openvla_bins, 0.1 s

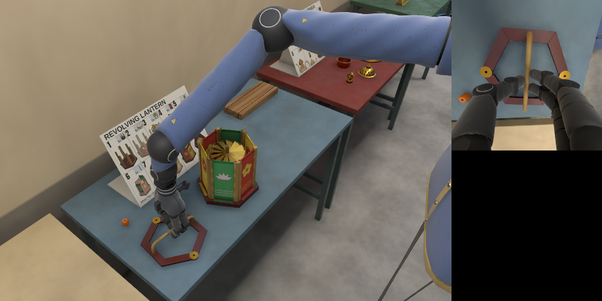R -173 252 1266, 1 76 65, 71 45 -55, 5, tips 0 -14 176, 15 14 178, -15 13 178. Base. Camera 1078, 0 -76 -65

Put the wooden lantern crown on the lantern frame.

128 119 120 128 128 128 0 128 129 128 128 128 128 128 128 128 128 128 128
